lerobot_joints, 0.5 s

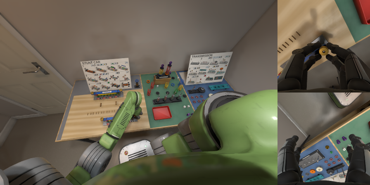R joints 85 -26 79 65 107 162 -25, 111 -566 178, 0 0 -100, 68 73 0, 126, tips 18 -74 147, 18 74 147, -18 74 147, -18 -74 147. L joints -45 -32 86 46 137 125 -137, 344 -67 98, 0 0 -100, -74 -67 0, 11, tips 18 14 147, 18 -14 146, -18 -13 147, -18 14 147. Torso joints 778. Base. Camera 98 -22 792, 52 -16 -84, -29 -96 0
{"right_j1.pos": 85.2, "right_j2.pos": -26.2, "right_j3.pos": 78.6, "right_j4.pos": 65.4, "right_j5.pos": 107.2, "right_j6.pos": 162.5, "right_j7.pos": -25.0, "right_grip.pos": 100, "right_thumb_x.pos": 18.4, "right_thumb_y.pos": -73.8, "right_thumb_z.pos": 146.7, "right_index_x.pos": 18.4, "right_index_y.pos": 73.6, "right_index_z.pos": 146.7, "right_middle_x.pos": -18.4, "right_middle_y.pos": 73.6, "right_middle_z.pos": 146.7, "right_ring_x.pos": -18.4, "right_ring_y.pos": -73.7, "right_ring_z.pos": 146.7, "left_j1.pos": -44.9, "left_j2.pos": -32.3, "left_j3.pos": 86.0, "left_j4.pos": 46.5, "left_j5.pos": 136.5, "left_j6.pos": 124.7, "left_j7.pos": -136.6, "left_grip.pos": 9, "left_thumb_x.pos": 18.1, "left_thumb_y.pos": 13.7, "left_thumb_z.pos": 146.6, "left_index_x.pos": 18.4, "left_index_y.pos": -13.6, "left_index_z.pos": 146.4, "left_middle_x.pos": -18.4, "left_middle_y.pos": -13.3, "left_middle_z.pos": 146.6, "left_ring_x.pos": -18.4, "left_ring_y.pos": 14.0, "left_ring_z.pos": 146.7, "t1.pos": 777.9, "forward.pos": 0.0, "left.pos": 0.0, "turn_left.pos": 0.0}

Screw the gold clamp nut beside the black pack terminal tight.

{"right_j1.pos": 85.2, "right_j2.pos": -26.2, "right_j3.pos": 78.6, "right_j4.pos": 65.3, "right_j5.pos": 107.2, "right_j6.pos": 162.5, "right_j7.pos": -25.0, "right_grip.pos": 100, "right_thumb_x.pos": 18.4, "right_thumb_y.pos": -73.8, "right_thumb_z.pos": 146.7, "right_index_x.pos": 18.4, "right_index_y.pos": 73.6, "right_index_z.pos": 146.7, "right_middle_x.pos": -18.4, "right_middle_y.pos": 73.6, "right_middle_z.pos": 146.7, "right_ring_x.pos": -18.4, "right_ring_y.pos": -73.6, "right_ring_z.pos": 146.7, "left_j1.pos": -44.7, "left_j2.pos": -30.7, "left_j3.pos": 82.2, "left_j4.pos": 50.9, "left_j5.pos": 134.2, "left_j6.pos": 128.6, "left_j7.pos": -109.6, "left_grip.pos": 10, "left_thumb_x.pos": 18.0, "left_thumb_y.pos": 14.0, "left_thumb_z.pos": 146.7, "left_index_x.pos": 18.4, "left_index_y.pos": -14.5, "left_index_z.pos": 146.3, "left_middle_x.pos": -18.4, "left_middle_y.pos": -13.9, "left_middle_z.pos": 146.8, "left_ring_x.pos": -18.4, "left_ring_y.pos": 14.3, "left_ring_z.pos": 147.1, "t1.pos": 777.9, "forward.pos": 0.0, "left.pos": 0.1, "turn_left.pos": 0.0}
